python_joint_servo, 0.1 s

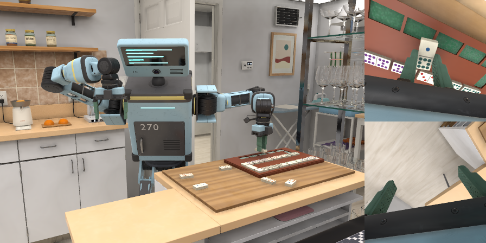R joints 148 42 -92 114 -60 98 -107, 396 -173 263, 0 0 -100, 0 100 0, 110. L joints 107 124 -83 136 93 -87 53, 208 510 70, 0 0 -100, -66 75 0, 26. Torso joints 416. Base. Camera 1624 155 470, -98 -2 -18, -2 100 -1
right.servo_j([2.591, 0.741, -1.607, 1.990, -1.039, 1.714, -1.862])
right.gripper.move(0.110)
left.servo_j([1.875, 2.163, -1.457, 2.370, 1.622, -1.511, 0.929])
left.gripper.move(0.026)
torso.move(0.416)
base.move(0.000, 0.000, 0.000)

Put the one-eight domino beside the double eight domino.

right.servo_j([2.592, 0.741, -1.606, 1.989, -1.039, 1.715, -1.862])
left.servo_j([1.881, 2.251, -1.483, 2.234, 1.622, -1.501, 0.635])
left.gripper.move(0.015)
